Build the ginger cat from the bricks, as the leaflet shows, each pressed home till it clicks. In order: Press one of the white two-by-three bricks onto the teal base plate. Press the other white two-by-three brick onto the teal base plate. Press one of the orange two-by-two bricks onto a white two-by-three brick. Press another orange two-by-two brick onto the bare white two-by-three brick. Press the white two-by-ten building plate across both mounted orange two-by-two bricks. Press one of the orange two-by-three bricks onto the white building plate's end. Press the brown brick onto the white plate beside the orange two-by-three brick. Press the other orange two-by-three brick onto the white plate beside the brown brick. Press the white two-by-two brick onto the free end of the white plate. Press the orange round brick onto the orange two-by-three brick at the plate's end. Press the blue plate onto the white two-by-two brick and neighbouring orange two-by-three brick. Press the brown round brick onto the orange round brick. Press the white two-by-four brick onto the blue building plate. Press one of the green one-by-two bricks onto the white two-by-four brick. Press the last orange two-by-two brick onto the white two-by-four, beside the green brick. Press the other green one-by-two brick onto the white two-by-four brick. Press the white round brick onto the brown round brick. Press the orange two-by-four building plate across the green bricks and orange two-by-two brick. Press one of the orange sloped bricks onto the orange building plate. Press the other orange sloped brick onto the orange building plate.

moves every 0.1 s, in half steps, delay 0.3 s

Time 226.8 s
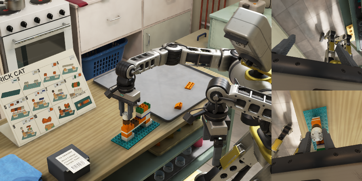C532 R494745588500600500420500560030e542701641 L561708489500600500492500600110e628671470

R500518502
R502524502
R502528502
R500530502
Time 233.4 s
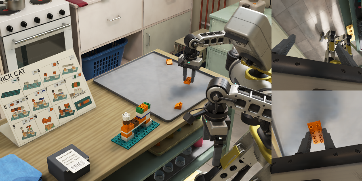C532 R569762693500600500411500546030e638711714 L561708489500600500492500600110e628670470

R431470420500506500500
R435470418500506502500
R437470416500506502500
R437470416498506500500
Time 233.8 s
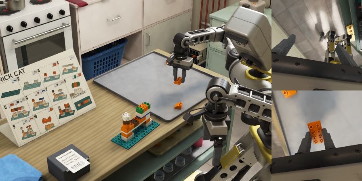C532 R554755676500600501414500550030e612710718 L561708489500600500492500600110e628670470

R439470416498506500500e388484463
R439470414500506502500e395478456
R441470413500506502500
R443470411500506500500
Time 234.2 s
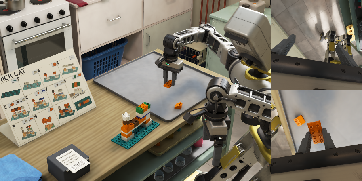C532 R541748657500600500416500554030e586707712 L561708489500600500492500600110e628670470

R443470411500506500500
R443474411498506502500
R442482409498506502500
R444490409500506500500
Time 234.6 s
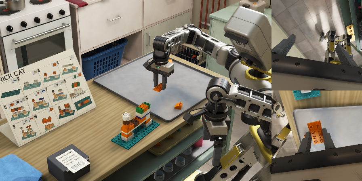C532 R529742637501600501419500558030e564702697 L561708489500600500492500600110e628670470

R449498417500506500500
R458506432500504502500
R471516452
R482524471498502502500
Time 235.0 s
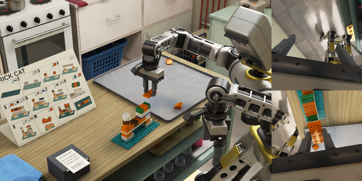C532 R517739617501600501422500562030e551700679 L561708488500600500492500600110e628670470

R489520485
hold
R500502500
hold
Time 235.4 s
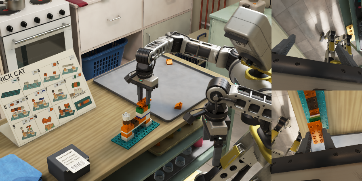C532 R512743610500600500423500563030e547701672 L561708489500600500492500600110e628670470

hold
R498508502e500496500
R498514502
R498510502
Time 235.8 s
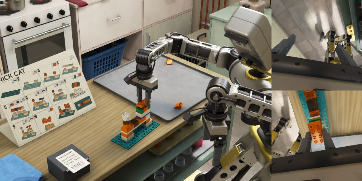C532 R512743610499600500423500563030e547701672 L561708489500600500492500600110e628670470

hold
hold
hold
R500504500
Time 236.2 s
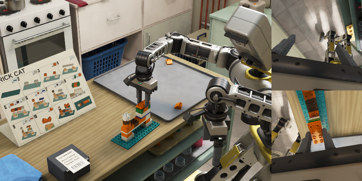C532 R512745610499600500423500563030e547701672 L561708489500600500492500600110e628670470

R500508500
R500512500
R500514500
R500520502
R500524502
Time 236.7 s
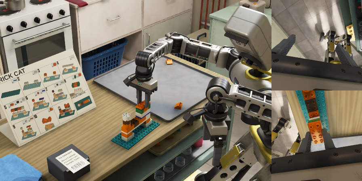C532 R512745610499600500423499563030e547702673 L561708489500600500492500600110e628670470

R500528502
R500534502
R500538502
R500538504
R500544504
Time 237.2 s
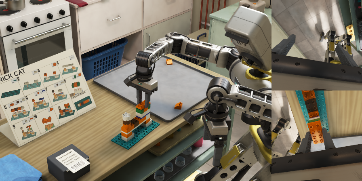C532 R512746610498600499423499563030e547702673 L561708488500600500492500600110e628670470

R500546504
R500548504
hold
hold
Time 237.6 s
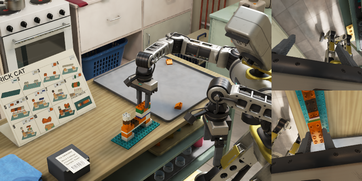C532 R512746610498600499423499563030e547702673 L561708488500600500492500600110e628670470

R502524502
R502504502504500496510
R502500502
hold
hold
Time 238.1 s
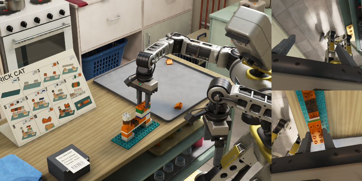C532 R512746610498600499423499563030e547702673 L561708489500600500492500600110e628670470

R500496500
R500482500500502498500
R502466506500504500500
R508460530500514500500
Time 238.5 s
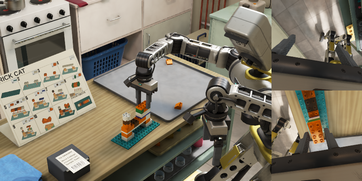C532 R512746610499600500422499563040e547702673 L561708489500600500492500600110e628670470

R515466555500524500500
R520480573500530500500
R523494581500534500500
R523504585500538500500
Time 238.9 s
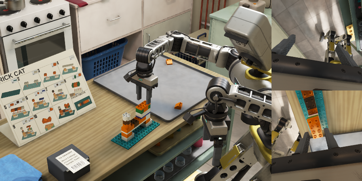C532 R513739615500600500428500569040e550699677 L561708488500600500492500600110e628670470

R525508587500538498500
R525512587500536498500
R525516585500536500500
R523516585502538500500
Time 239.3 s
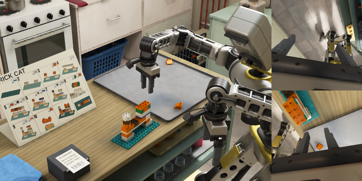C532 R518738633499600500449500586040e560701692 L561708489500600500492500600110e628670470

R523516585502538500500
R523516585500536500500
R525516587500536500500
R525516587500536498500
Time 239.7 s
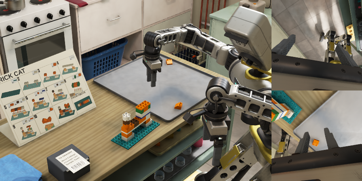C532 R523741652500600500475500597040e573704704 L561708489500600500492500600110e628670470

R525516585500536498500
R523516585502538500500
R523516585502538500500
R525516585500536500500
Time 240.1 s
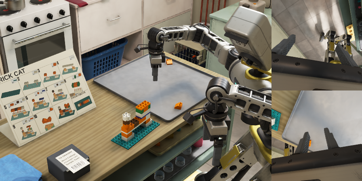C532 R528745671500600500502500600040e587707712 L561708489500600500492500600110e628670470

R525516587500536500500
R523516587502538500500
R523516585502538500500
R523516585500536500500
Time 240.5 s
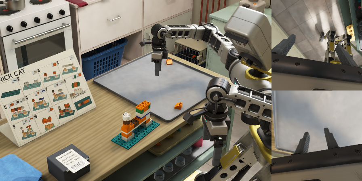C532 R533748690500600500531500595040e600708716 L561708489500600500492500600110e628670470

R525516585500536500500
R525516585500536500500e530506504
R523514585502536500500e524508503
R523514585502538500500e518504503
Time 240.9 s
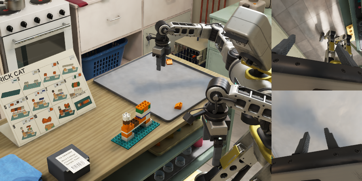C532 R538752709500600500556500583040e610709718 L561708489500600500492500600110e628670470

R523516585500538500500e514502503
R525516587500536500500e510502501
R525516585502536500500e504500500
R525516585502538500500e498498500
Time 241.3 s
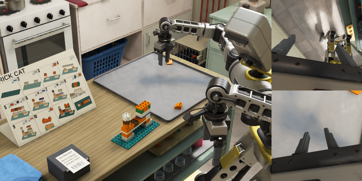C532 R543755728500600500578500563040e614710718 L561708489500600500492500600110e628670470

R523516585502536500500e490498501
R521518579500534500500e484500499
R518522569500530500500
R513526551502522500500
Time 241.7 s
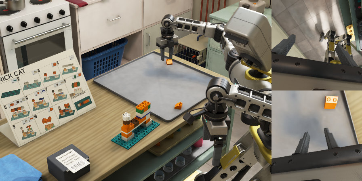C532 R548759747500600500592500539040e613710718 L561708489500600500492500600110e628670470

R508528532502514500500
R505518514
hold
R500500500
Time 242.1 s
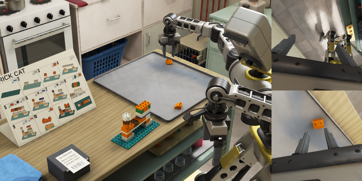C532 R551764760500600500598500520040e609710718 L561708489500600500492500600110e628670470

hold
hold
R500524500
R502544500
R502540500
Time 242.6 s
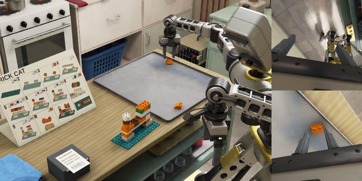C532 R552766762500600500598500518040e609710718 L561708489500600500492500600110e628670470

R502524500
R500512500
R500504500
hold
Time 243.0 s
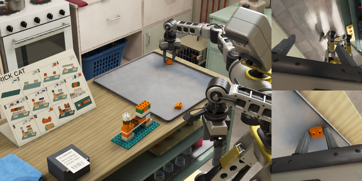C532 R552773761500600500598500518040e609711718 L561708489500600500492500600110e628670470

hold
R500498500500500500460
hold
hold
